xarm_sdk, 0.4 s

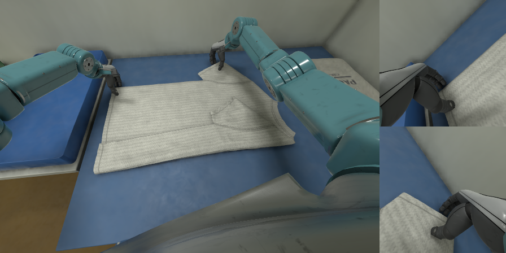R 730 -369 15, -3 0 -100, 99 13 -3, 44, tips 15 17 125, 21 76 125, 4 76 125. L 728 114 15, -4 1 -100, -97 22 4, 44, tips 15 -17 124, 21 -76 125, 4 -76 125. Base. Head -20 58. Camera 170 -23 458, 50 -18 -85, -34 -94 0
right.set_servo_cartesian([729.9, -369.2, 15.5, -178.0, -0.1, 97.3])
right.set_gripper_position(392)
right.move_thumb(14.9, 17.1, 124.6)
right.move_index(20.8, 76.3, 125.1)
right.move_middle(4.0, 76.3, 125.2)
left.set_servo_cartesian([727.6, 113.8, 15.5, 177.8, -0.1, -102.9])
left.set_gripper_position(389)
left.move_thumb(15.2, -16.8, 124.4)
left.move_index(21.2, -75.6, 125.1)
left.move_middle(3.9, -75.9, 125.1)
base.move(0.0, 0.0, 0.0)
head.move(-19.9, 57.9)

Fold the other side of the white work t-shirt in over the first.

right.set_servo_cartesian([725.3, -370.2, 13.4, -177.8, -0.1, 97.3])
right.set_gripper_position(259)
right.move_thumb(15.0, 26.5, 124.7)
right.move_index(20.8, 70.7, 125.2)
right.move_middle(4.0, 68.3, 125.2)
left.set_servo_cartesian([722.4, 114.5, 12.4, 177.7, -0.1, -103.0])
left.set_gripper_position(277)
left.move_thumb(15.3, -24.2, 124.5)
left.move_index(21.2, -70.1, 125.2)
left.move_middle(3.9, -68.0, 125.1)
base.move(0.1, -0.1, 0.0)
